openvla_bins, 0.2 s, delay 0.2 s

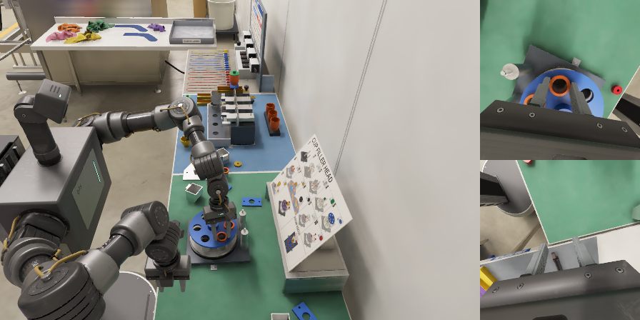R -189 353 900, -3 77 63, 100 1 4, 48. L -67 272 1173, 4 90 43, -96 15 -23, 39. Base. Camera 1869, 3 -77 -64

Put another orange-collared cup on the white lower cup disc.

128 128 128 128 128 128 112 128 128 128 128 128 128 124 128 128 128
